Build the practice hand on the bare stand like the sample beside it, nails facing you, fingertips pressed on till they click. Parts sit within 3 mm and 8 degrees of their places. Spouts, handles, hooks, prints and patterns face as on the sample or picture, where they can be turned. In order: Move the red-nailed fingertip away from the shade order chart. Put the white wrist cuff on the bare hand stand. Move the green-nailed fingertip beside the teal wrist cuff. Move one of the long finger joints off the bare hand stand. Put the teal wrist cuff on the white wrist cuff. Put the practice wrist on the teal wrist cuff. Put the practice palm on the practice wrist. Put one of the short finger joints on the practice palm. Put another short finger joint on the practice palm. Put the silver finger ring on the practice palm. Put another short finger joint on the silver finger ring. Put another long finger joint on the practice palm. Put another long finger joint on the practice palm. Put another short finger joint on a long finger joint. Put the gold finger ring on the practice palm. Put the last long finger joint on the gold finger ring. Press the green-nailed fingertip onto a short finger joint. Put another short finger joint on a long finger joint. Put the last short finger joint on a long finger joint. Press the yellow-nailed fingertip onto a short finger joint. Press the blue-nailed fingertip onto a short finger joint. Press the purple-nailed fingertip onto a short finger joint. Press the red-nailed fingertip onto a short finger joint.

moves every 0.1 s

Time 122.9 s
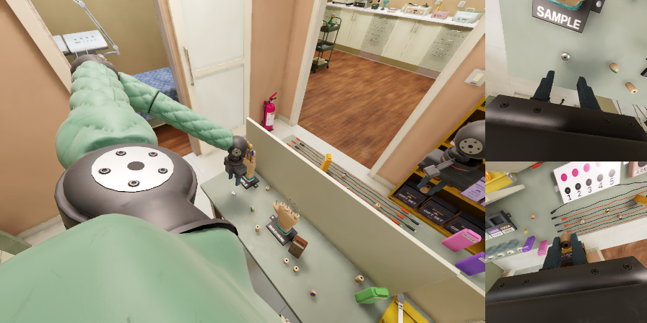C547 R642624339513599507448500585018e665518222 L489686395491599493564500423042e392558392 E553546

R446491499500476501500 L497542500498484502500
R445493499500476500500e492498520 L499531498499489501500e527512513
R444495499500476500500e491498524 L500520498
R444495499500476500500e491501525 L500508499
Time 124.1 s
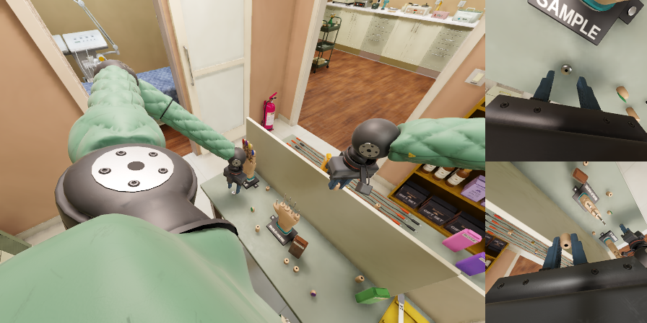C547 R569622340499599514401500490018e651517250 L488705395491599489578500438042e401563397 E553546

R455529498500476500500e484526536
R465539498501476501500e486533532
R474545499501476501500
R485544498501479500500
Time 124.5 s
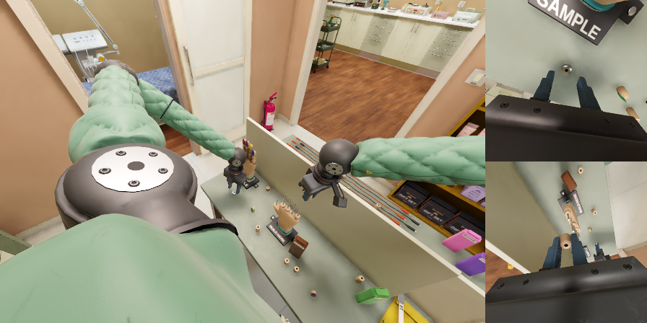C547 R553638340494599512411500455018e647528262 L488705395491599489578500438042e402563397 E553546

R493541497500482500500
R497532498500488500500
R499520498e496516508
R500509498
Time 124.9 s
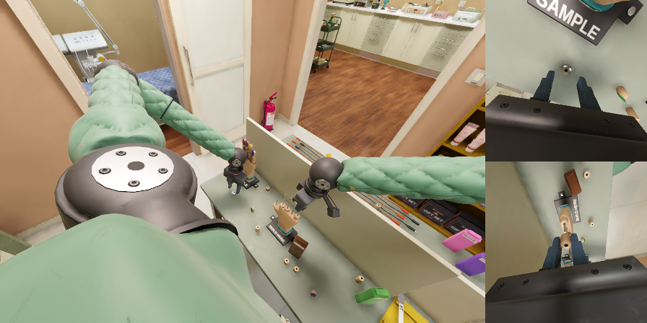C547 R551653340492599511420500440018e644538266 L488705395491599489578500438042e401563397 E553546

hold
hold
hold
hold
hold
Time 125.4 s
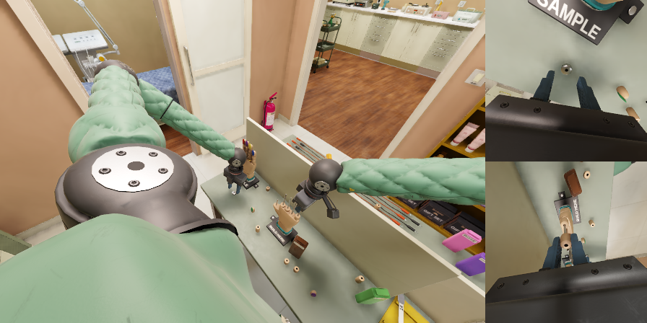C547 R551654340492599511420500440018e645538267 L488705395491599489578500438042e401563397 E553546

R500503499 L500506499
R500507500 L499513499
R500508500 L499515499
R500508499 L500513499
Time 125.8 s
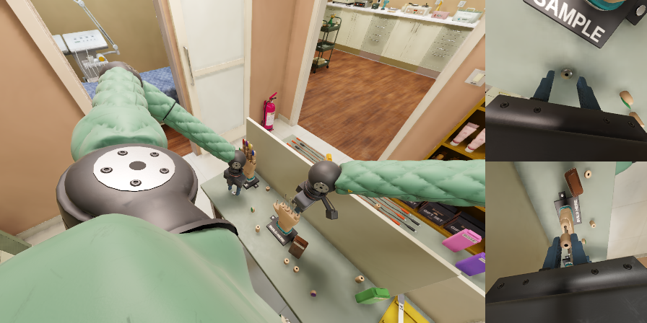C547 R552656340492599511420500440018e644540267 L488709395491599489578500438042e404565398 E553546

R499513498 L500508498
R499518498
R500517498
R500511498
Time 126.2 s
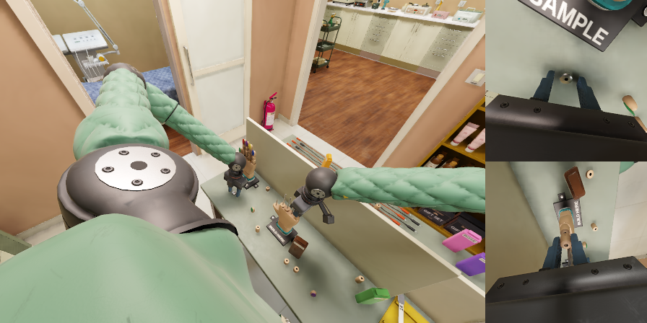C547 R551663340492599511420500440018e644546268 L488712395491599489578500438042e405566399 E553546

R500505498
hold
hold
hold
R499499499500500500519 L500498499500499500460
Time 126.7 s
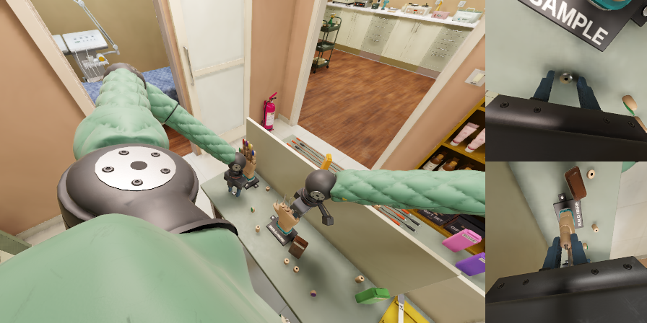C547 R551665340492599511420500440018e644547269 L488712395491599489578500438042e406566399 E553546

L500498499500499500460
R500499498 L500499499500500500464
R500499498 L499499498
hold
